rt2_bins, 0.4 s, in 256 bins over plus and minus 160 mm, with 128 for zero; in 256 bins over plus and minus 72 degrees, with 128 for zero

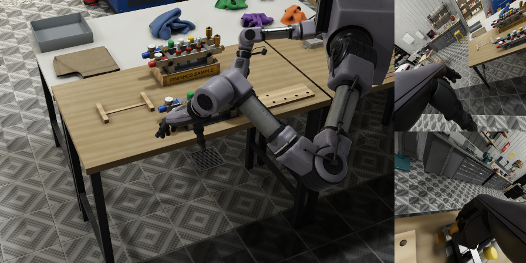R 340 -386 114, -1 -1 -100, 26 97 -1, 25, tips 15 26 124, 22 66 125, 5 67 125, -11 40 62, -27 37 56. L 480 400 458, 0 0 -100, -82 57 0, 96, tips 15 12 123, 26 -105 124, 5 -106 125, -16 -106 122, -40 -102 103. Base. Camera 334 1490 1335, 8 -79 -61, -99 -10 -1

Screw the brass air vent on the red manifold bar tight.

0 128 129 127 129 128 51 229 129 132 127 128 126 128 128 127 128 128 128 126 128 128 126 128 128 128 128 128 128 0 128 128 128 128 128 128 128 128 128 128 128 128 128 128 128 128 128 128
